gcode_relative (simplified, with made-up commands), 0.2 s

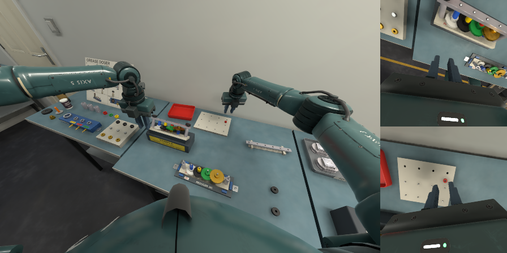R 670 -265 104, 23 -1 -97, -7 -100 -1, 25. L 497 154 182, 0 0 -100, -30 -95 0, 21. Base. Camera 111 -6 542, 71 -5 -70, -7 -100 0

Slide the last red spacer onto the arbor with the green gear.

T1 G91 G1 X3.8 Y-0.8 Z-32.4 A-0.1 B0.0 C-1.3 S24.9
